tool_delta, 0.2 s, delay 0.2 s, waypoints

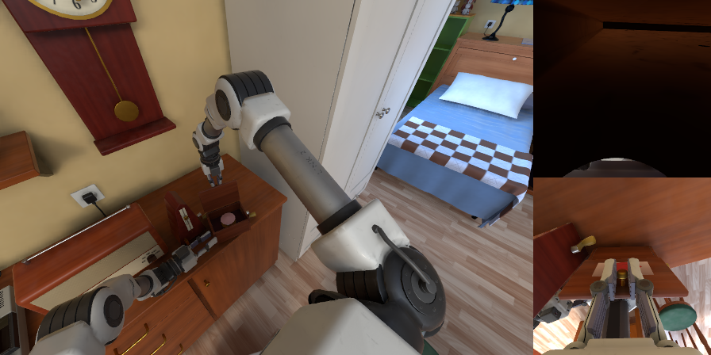R -198 594 578, -2 100 4, 89 0 46, 14. L -214 723 412, 65 8 75, -75 0 66, 26. Camera 779, 0 69 72, 100 0 0

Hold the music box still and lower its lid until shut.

R500501501500500499498 L500499511501501500500
